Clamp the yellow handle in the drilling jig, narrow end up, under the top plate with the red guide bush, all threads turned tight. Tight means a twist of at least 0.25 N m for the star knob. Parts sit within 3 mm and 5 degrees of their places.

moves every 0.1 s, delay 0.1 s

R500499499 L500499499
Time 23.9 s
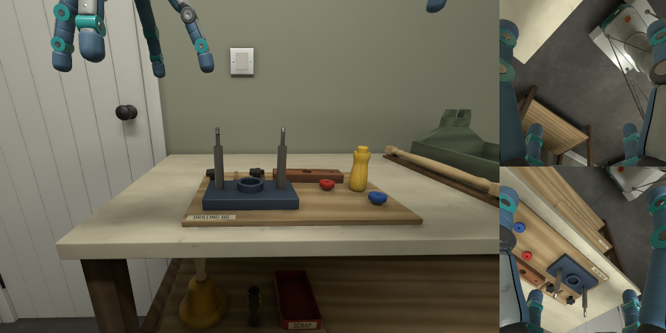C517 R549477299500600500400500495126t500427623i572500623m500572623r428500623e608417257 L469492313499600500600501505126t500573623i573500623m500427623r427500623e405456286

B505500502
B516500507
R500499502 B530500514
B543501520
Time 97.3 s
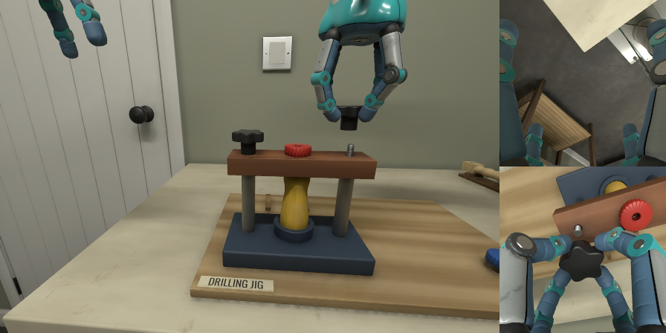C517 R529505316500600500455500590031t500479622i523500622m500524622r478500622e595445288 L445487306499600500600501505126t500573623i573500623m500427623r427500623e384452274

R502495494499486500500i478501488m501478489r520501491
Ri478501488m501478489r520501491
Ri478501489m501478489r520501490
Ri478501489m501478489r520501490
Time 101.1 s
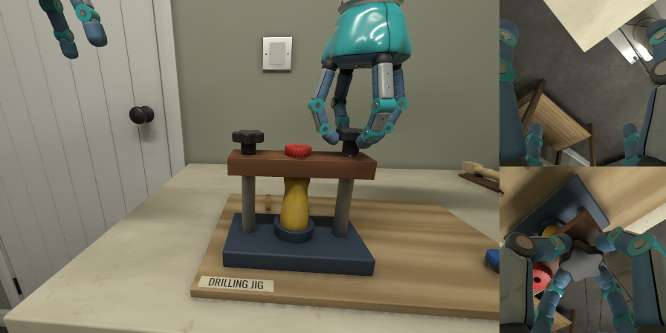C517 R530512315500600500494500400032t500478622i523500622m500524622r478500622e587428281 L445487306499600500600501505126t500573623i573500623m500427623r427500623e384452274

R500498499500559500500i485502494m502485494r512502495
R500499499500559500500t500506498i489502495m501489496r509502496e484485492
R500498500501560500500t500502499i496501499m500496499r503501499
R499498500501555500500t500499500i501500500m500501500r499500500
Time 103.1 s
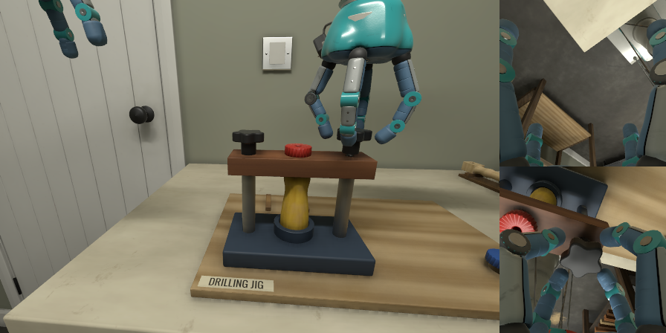C517 R530511315500600500590500457045t500471623i529500623m500530623r471500623e592436284 L445487306499600500600501505126t500573623i573500623m500427623r427500623e384452274

R500499499500441500500
R500498498499441500500
R500499499499441500500e504510504
R500499499499441500500
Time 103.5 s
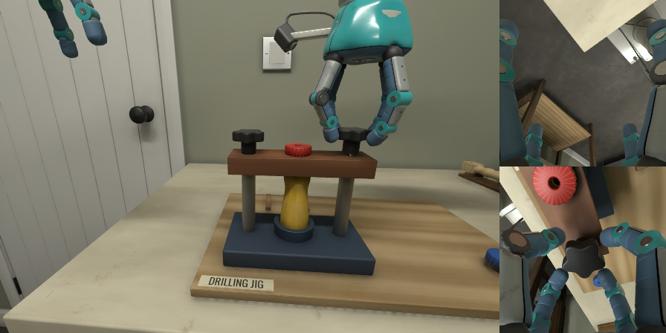C517 R530511315500600500590500544045t500471623i529500623m500530623r471500623e594441286 L445487306499600500600501505126t500573623i573500623m500427623r427500623e384452274

R499499499500441500500
R500499499499441501500e503510503
R501499499499441500500
R500498499500441500500t500505500i497500501m500496500r504500500
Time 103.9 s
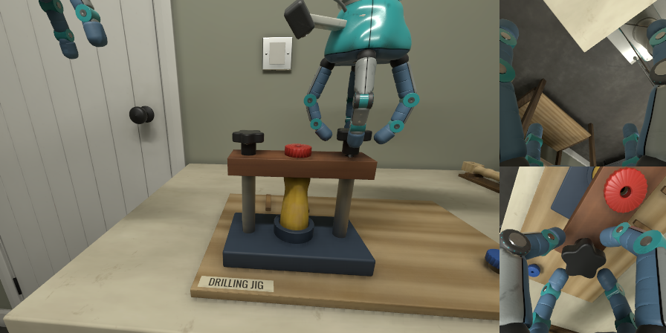C517 R530511315500600500522500598045t500471623i529500623m500530623r471500623e596445288 L445487306499600500600501505126t500573623i573500623m500427623r427500623e384452274

R499499498500441500500i496500501m500495500r505500500e502507502
R500499499499445500500t500506500m500495500r505500500
R500499499499466500500t500506500i494500500m500495500r505500500
R500499499500488500500t500506500i494500500m500499500r505500500
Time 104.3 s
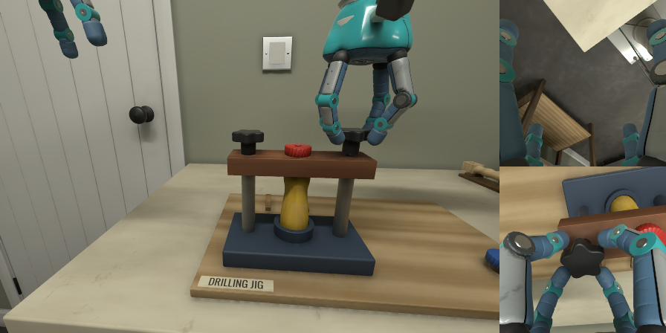C517 R530511315500600500440500580038t500475623i526500624m500527623r475500623e596449289 L445487306499600500600501505126t500573623i573500623m500427623r427500623e384452274

Rt500501500i494500500r501500500
Rt500502499i497500499m500496499r503500499
R500499499500504500500t500507497i492500496m500489496r510500496
R500499499500525500500t500511495i486500493m500483493r517500493
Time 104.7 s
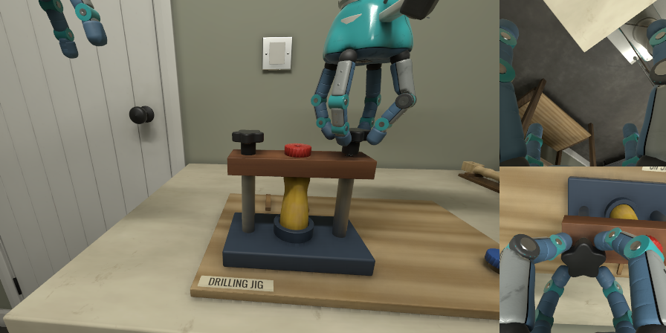C517 R530511315500600500432500573035t500478624i523500624m500526624r475500624e597449289 L445487306499600500600501505126t500573623i573500623m500427623r427500623e384452274

R500499499501547500500t500513494i483500492m500480492r519500492e499491497
R500498499501557500500
R500498499501559500500
R501498500501560500500m500481492
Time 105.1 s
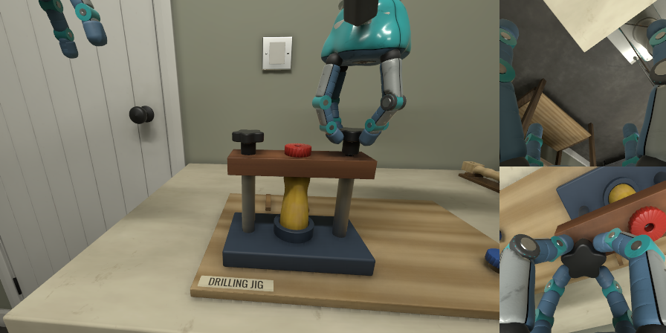C517 R530511315500600500483500599032t500480623i522500623m500525623r477500623e596447288 L445487306499600500600501505126t500573623i573500623m500427623r427500623e384452274

R501498499500559500500e497488496
R501498499500559500500
R501498499501560500500
R501498499501560500500
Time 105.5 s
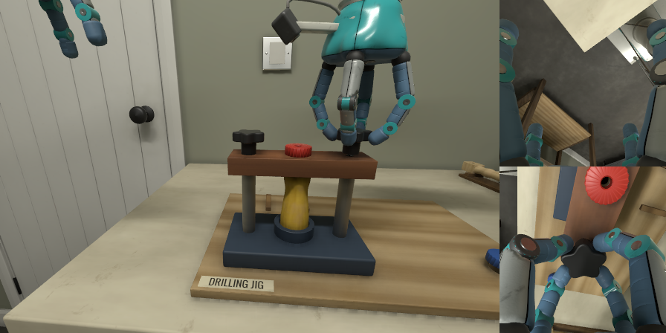C517 R530511315500600500567500575032t500480623i522500623m500525623r477500623e595442287 L445487306499600500600501505126t500573623i573500623m500427623r427500623e384452274

R501498499501559500500e495488496
R501498499501559499500
R501498499500559499500
R501498499500559500500
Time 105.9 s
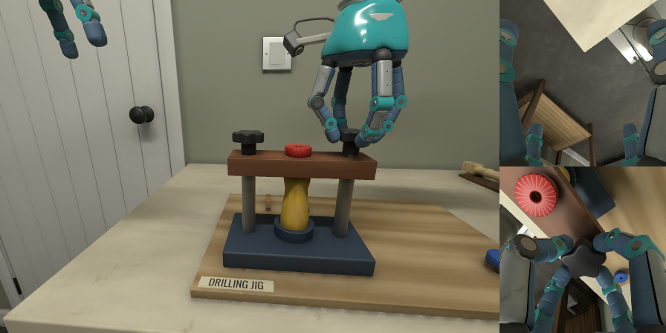C517 R530511315500600500600500494032t500480623i522500623m500525623r477500623e593438285 L445487306499600500600501505126t500573623i573500623m500427623r427500623e384452274

R501498499501559500500e494486494
R501498498501559500500
R501498498501560499500
R501498498500559499500
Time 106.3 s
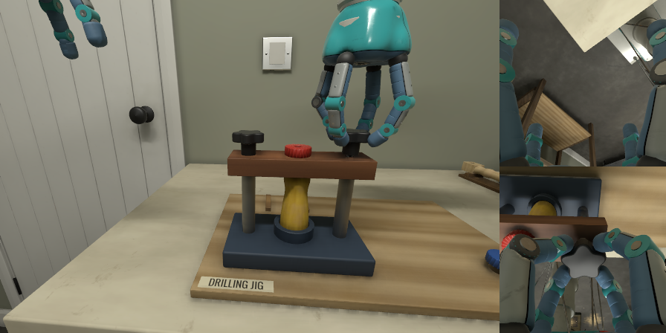C517 R530512315500600500558500418032t500480623i522500623m500525623r477500623e590433283 L445487306499600500600501505126t500573623i573500623m500427623r427500623e384452274

R501498498501559500500e489485493
R500497498501559500500
R500497499500559500500
R500498499500559500500
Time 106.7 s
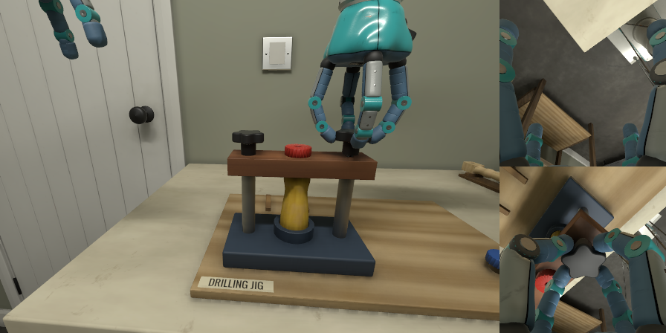C517 R530512315500600500472500404032t500480623i522500623m500525623r477500623e586427280 L445487306499600500600501505126t500573623i573500623m500427623r427500623e384452274

R500497499501559500500t500508497i488501495m499486495r513501495e484484490
R500497499501559500500t500503499i496500499m500495499r505500499
R500497499501555500500t500499500i501500500m500501500r499500500
R500497500500535500500t500498500i502500500m500502500r498500500
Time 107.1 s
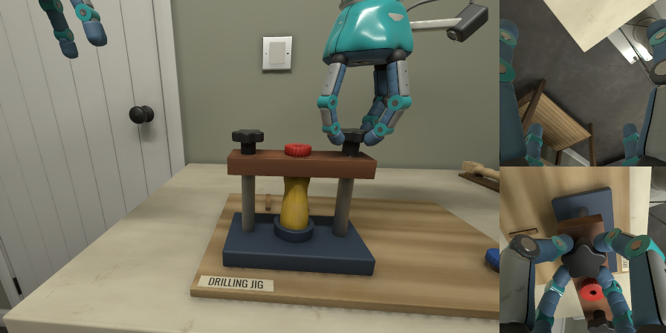C517 R530511315500600500408500462033t500479623i522500623m500525624r477500623e580420277 L445487306499600500600501505126t500573623i573500623m500427623r427500623e384452274

R499498500500508500500t500497499i503500499m500503499r497500499
R500499499500477500500t500496499i503500499m500504499r496500499
R500499499500453500500t500493500i505500500r495500500
R501499499499443499500m500502500
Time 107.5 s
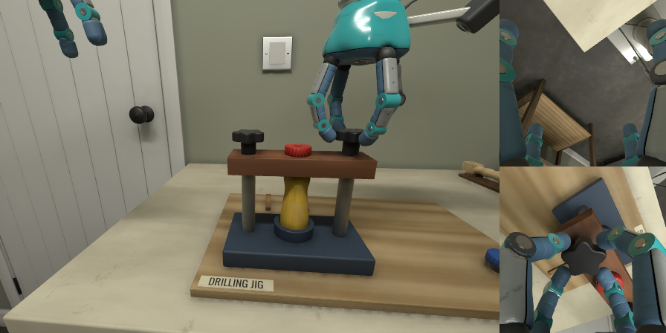C517 R530511315500600500403500476039t500476623i525500623m500528623r474500623e579419276 L445487306499600500600501505126t500573623i573500623m500427623r427500623e384452274

R500499499499441499500
R500499499500440500500t500499500m500499500
R500499499500441500500
R500499498499441500500e509512506
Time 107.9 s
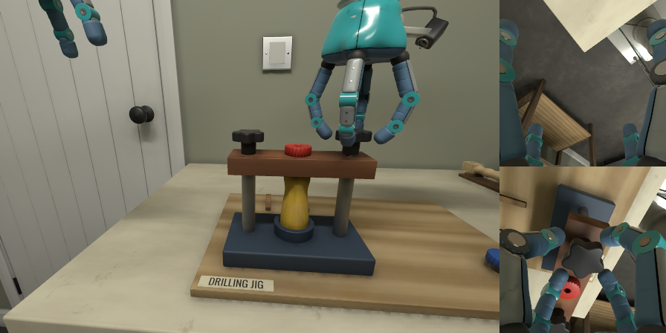C517 R530511315500600500457500410047t500470623i529500623m500530623r470500623e585426280 L445487306499600500600501505126t500573623i573500623m500427623r427500623e384452274

R500499498499441500500
R500498499500441500500
R500499499500441500500
R500499499499441500500e507511505
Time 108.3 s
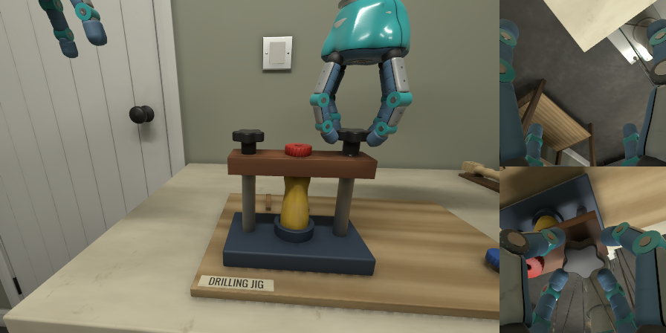C517 R530511315500600500543500410046t500470623i530500623m500530623r470500623e590432283 L445487306499600500600501505126t500573623i573500623m500427623r427500623e384452274

R500499499499441500500
R500498499500441500500
R501499498499441500500e506511504
R500499499499441500500
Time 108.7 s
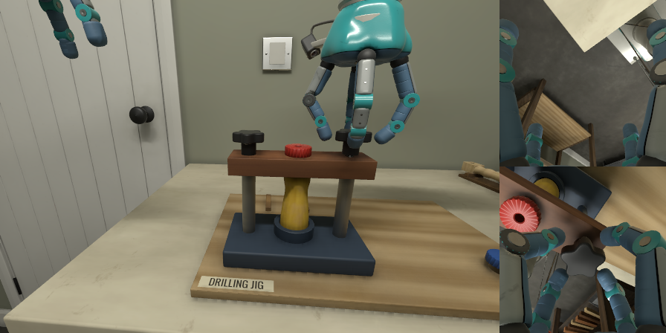C517 R530511315500600500598500478046t500470623i530500623m500530623r470500623e593438285 L445487306499600500600501505126t500573623i573500623m500427623r427500623e384452274

R500499499499441500500
R500499499500441500500e504510503
R500499499500441501500
R500499499499441500500
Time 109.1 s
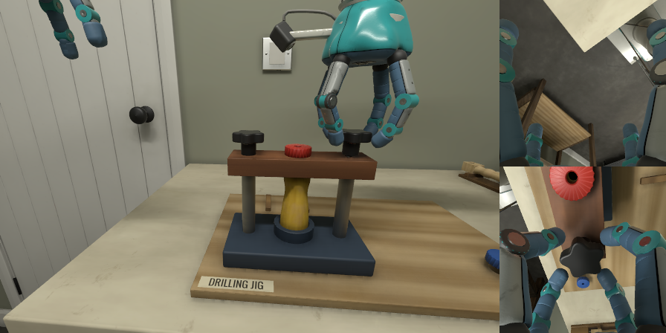C517 R530511315500600500578500562046t500470623i530500623m500530623r470500623e595442287 L445487306499600500600501505126t500573623i573500623m500427623r427500623e384452274

R500499499499441500500e502508503
R500499499499441500500
R500498498500441500500t500504500i495500500m500496500r505500500
R500499499500441500500t500505500m500495500e502508502
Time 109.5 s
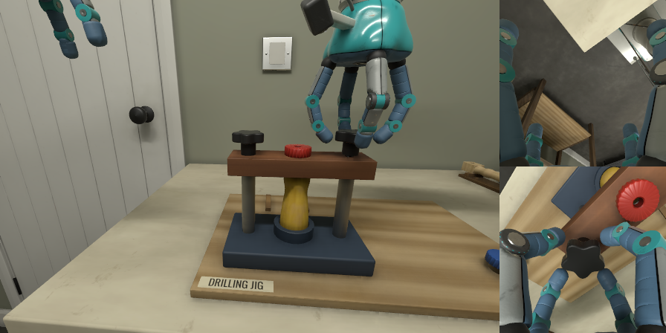C517 R530511315500600500500500600046t500470623i530500623m500530623r470500623e596447288 L445487306499600500600501505126t500573623i573500623m500427623r427500623e384452274

R500499499499445500500i494500500m500495500r505500500
R499498499499466500500t500505500i494500500m500495500r506500500
R500498499500488500500t500505500i494500500m500495500r501500500
Rt500501500i494500500m500495500
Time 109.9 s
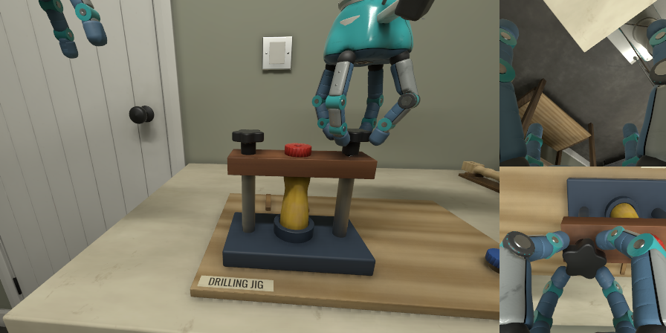C517 R530511315500600500433500574036t500475623i524500624m500525623r474500624e597450289 L445487306499600500600501505126t500573623i573500623m500427623r427500623e384452274

Rt500502499i495500498m500496498r506500498
R500499499500504500500t500506497i490500495m500490495r513500495
R500499499500525500500t500509496i488500494m500488494r516500494
R500499499501547500500m500488495
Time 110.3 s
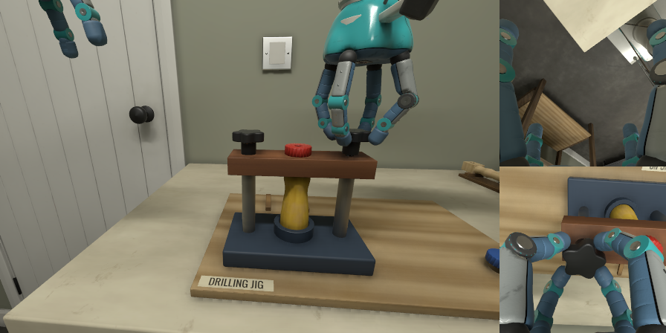C517 R530511315500600500433500574033t500477623i522500624m500524623r475500624e597450289 L445487306499600500600501505126t500573623i573500623m500427623r427500623e384452274

R501498499501557500500r514500495e498490497
R501498499501559500500
R501498499501560500500i487500494r515500494
R501498499501559500500t500509497i486500494m500486495r516500494e497488496
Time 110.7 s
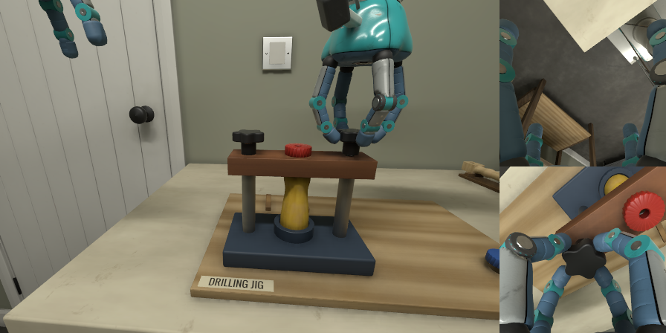C517 R530511315500600500506500600032t500477623i522500623m500523623r476500623e596446288 L445487306499600500600501505126t500573623i573500623m500427623r427500623e384452274

R501498499500559500500t500510496i484500493m500485494r518500493
R501498499500560500500t500511495i483500492m499484493r519500492
R501498499501560500500
R501498499501559499500e495488496
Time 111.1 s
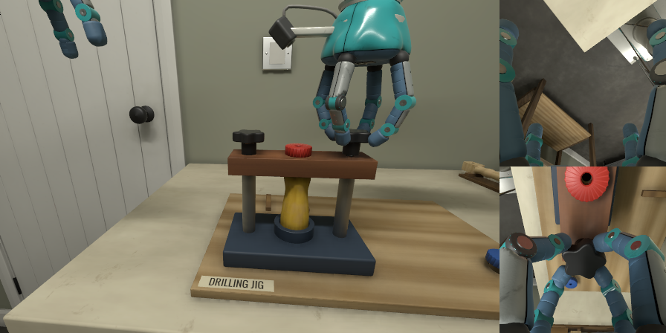C517 R530511315500600500582501557032t500477623i522500623m500523623r476500623e595442287 L445487306499600500600501505126t500573623i573500623m500427623r427500623e384452274

R501498498501559499500m499485493r518500492
R501498499501559500500
R501498499501559500500e494487495
R501498499501560500500
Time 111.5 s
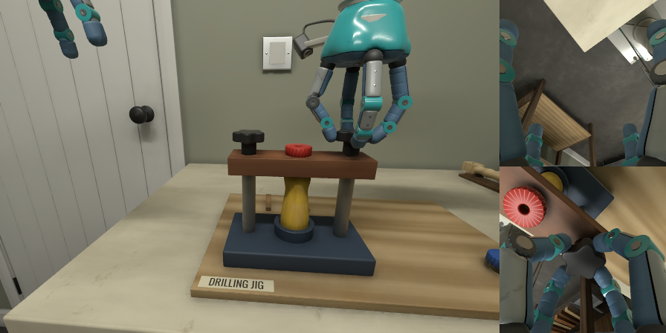C517 R530511315500600500596500472032t500477622i521500623m500522623r476500623e593438285 L445487306499600500600501505126t500573623i573500623m500427623r427500623e384452273

R500498499501559500500
R501497499500559500500e491486494
R500497499500559500500
R500498499501560499500
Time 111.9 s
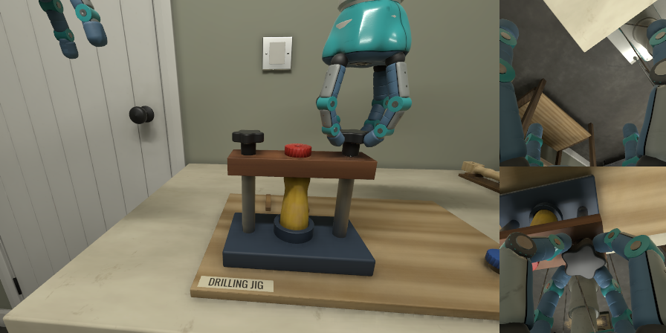C517 R530512315499600500538500408031t500477622i521500623m500522623r475500623e589432283 L445487306499600500600501505126t500573623i573500623m500427623r427500623e384452274

R500497499501559500500
R500497499501559500500m499485493
R500497499500559500500m499484493
R500497499500559500500t500508497i488500495m499488495r514500494e484484491
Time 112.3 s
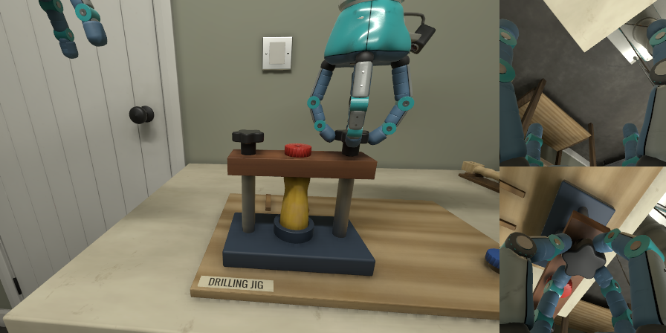C517 R530512315500600500451500413032t500478622i521500623m500523623r476500623e585426280 L445487306499600500600501505126t500573623i573500623m500427623r427500623e384452274

R500497499501559500500t500503499i496500499m500496499r505500499
R500497500501555500500t500499500i501500500m500501500r499500500
R500497500500534500500t500498500i502500500m500502500r498500500
R500498500500508500500t500497500i503500500m500503500r497500500
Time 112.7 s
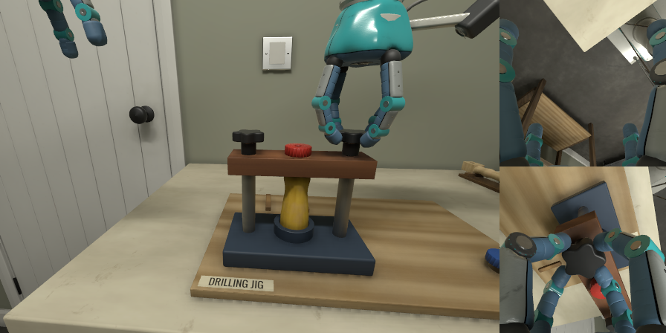C517 R530512315500600500402500481034t500476623i523500624m500524623r475500624e579420276 L445487306499600500600501505126t500573623i573500623m500427623r427500623e384452274

R500499499500478500500t500496500i503500500m500504500r496500500
R500499498499453499500i503500500
R501499498499443499500i504500500
R501499499500442500500t500499500
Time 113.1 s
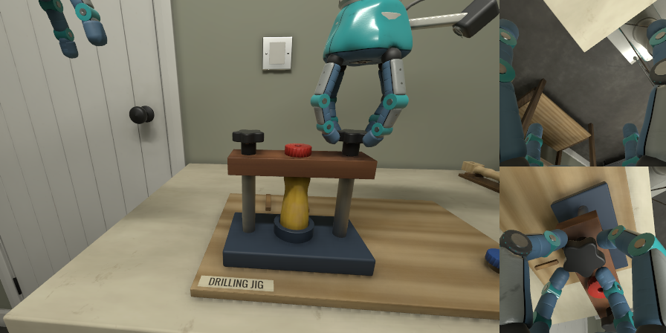C517 R530511315500600500410500457042t500472623i526500624m500528623r471500624e581422277 L445487306499600500600501505126t500573623i573500623m500427623r427500623e384452274

R500499499500442500500t500499500m500501500
R500499499499443500500m500501500
R500499499499443500500t500499500r500500499e509512506
R500499499500442500500
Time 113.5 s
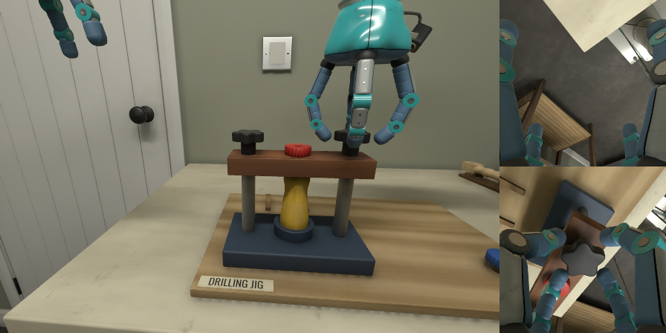C517 R530511315500600500475500403044t500471623i529500624m500529623r470500624e587428281 L445487306499600500600501505126t500573623i573500623m500427623r427500623e384452274

R500499499500442500500
R500499498499442500500
R500499499499442500500e506511505
R500499499500442500500
